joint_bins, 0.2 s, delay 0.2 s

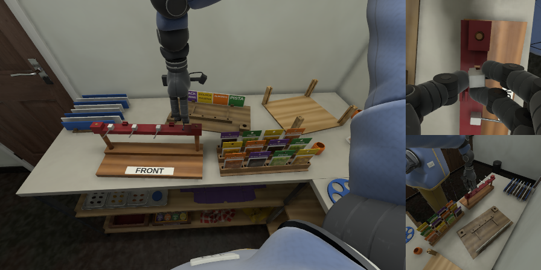R joints 128 32 -114 126 -69 23 23, 598 -109 237, 1 -1 -100, -93 36 -1, 5, tips 0 -15 176, 15 19 178, -15 6 177. Torso joints 640. Base. Camera 131 -30 635, 64 -21 -73, -32 -95 0

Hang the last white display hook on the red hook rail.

127 128 128 128 128 127 128 0 128 128 128 128 128 128 128 128 128 128 128 128 128
